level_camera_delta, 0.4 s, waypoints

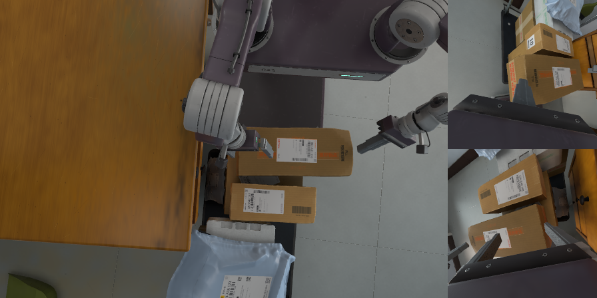R 91 1077 80, 37 90 -22, -92 39 4, 110. L 447 1122 99, -55 76 -34, -83 -45 33, 0. Camera 1704, 1 100 9, 100 -1 0

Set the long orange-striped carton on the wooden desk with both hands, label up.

R501523502 L500523502500500500501
